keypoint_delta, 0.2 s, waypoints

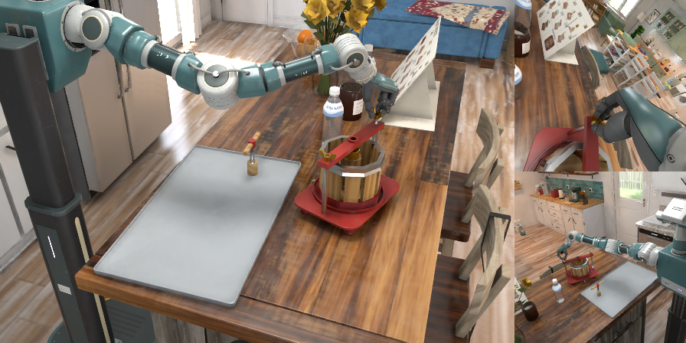R 308 667 1264, 4 100 0, 90 -3 44, 9, tips 15 34 125, 24 56 125, 7 59 126, -10 43 56, -22 42 51. Base. Camera 904, -1 56 83, 100 2 0

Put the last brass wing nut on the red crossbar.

R498503501509500502494500495t499514496i499497499m499489495r500500500l500500500 B500500500
